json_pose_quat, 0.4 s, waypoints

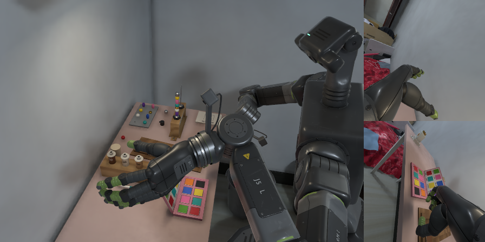R 370 32 45, 33 0 -94, 36 93 13, 27, tips 16 17 107, 16 74 107, 6 43 74, -10 40 66, -22 39 59. L 445 468 417, 96 8 -25, 8 -100 1, 96, tips 15 12 123, 21 -106 124, 4 -106 125, -13 -107 122, -28 -104 102. Base. Camera 204 805 824, 27 -75 -60, -93 -36 3
{"right": {"position": [0.370, 0.032, 0.045], "rotation": [0.166, 0.190, 0.967, 0.035], "gripper": 0.027, "thumb": [0.016, 0.017, 0.107], "index": [0.016, 0.074, 0.107], "middle": [0.006, 0.043, 0.074], "ring": [-0.010, 0.040, 0.066], "little": [-0.022, 0.039, 0.059]}, "left": {"position": [0.445, 0.468, 0.417], "rotation": [0.022, -0.791, -0.033, -0.611], "gripper": 0.096, "thumb": [0.015, 0.012, 0.123], "index": [0.021, -0.106, 0.124], "middle": [0.004, -0.106, 0.125], "ring": [-0.013, -0.107, 0.122], "little": [-0.028, -0.104, 0.102]}, "base": [0.000, 0.000, 0.000]}

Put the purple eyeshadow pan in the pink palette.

{"right": {"position": [0.396, -0.090, 0.032], "rotation": [0.022, 0.382, 0.923, 0.037], "gripper": 0.025, "thumb": [0.017, 0.019, 0.106], "index": [0.016, 0.075, 0.108], "middle": [0.006, 0.043, 0.075], "ring": [-0.010, 0.040, 0.067], "little": [-0.021, 0.040, 0.059]}, "left": {"rotation": [0.023, -0.790, -0.034, -0.611]}}
